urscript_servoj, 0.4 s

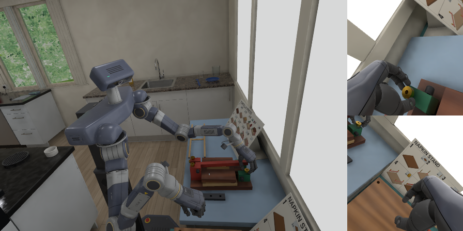R joints 73 45 -41 115 55 -105 -6, 414 -359 242, 0 0 -100, 99 17 0, 18, tips 15 24 125, 16 69 125, 7 44 74, -10 40 66, -22 39 59. L joints -2 55 -23 47 32 -64 -20, 676 22 103, 0 -1 -100, -79 61 -1, 24, tips 17 -28 124, 24 -68 126, 6 -66 125, -9 -40 62, -21 -39 56. Torso joints 659. Base. Camera 487 -846 887, -18 88 -43, 98 13 -13
servoj([1.2773, 0.7873, -0.7156, 2.0134, 0.9530, -1.8322, -0.1122]) # right
rq_move(208) # right
set_thumb([0.015, 0.024, 0.125]) # right
set_index([0.016, 0.069, 0.125]) # right
set_middle([0.007, 0.044, 0.074]) # right
set_ring([-0.010, 0.040, 0.066]) # right
set_little([-0.022, 0.039, 0.059]) # right
servoj([-0.0414, 0.9662, -0.3988, 0.8149, 0.5535, -1.1150, -0.3567]) # left
rq_move(191) # left
set_thumb([0.017, -0.028, 0.124]) # left
set_index([0.024, -0.068, 0.126]) # left
set_middle([0.006, -0.066, 0.125]) # left
set_ring([-0.009, -0.040, 0.062]) # left
set_little([-0.021, -0.039, 0.056]) # left
set_torso([0.659])
set_base([0.000, 0.000, 0.0000])

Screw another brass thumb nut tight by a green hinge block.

servoj([1.2752, 0.7890, -0.7155, 2.0122, 0.9526, -1.8317, -0.1106]) # right
set_thumb([0.015, 0.023, 0.125]) # right
set_little([-0.021, 0.039, 0.059]) # right
servoj([-0.2598, 0.9308, -0.2926, 0.8586, -0.1647, -1.2504, 0.6989]) # left
rq_move(194) # left
set_thumb([0.016, -0.030, 0.124]) # left
set_index([0.024, -0.067, 0.126]) # left
set_ring([-0.010, -0.040, 0.064]) # left
set_little([-0.021, -0.039, 0.058]) # left
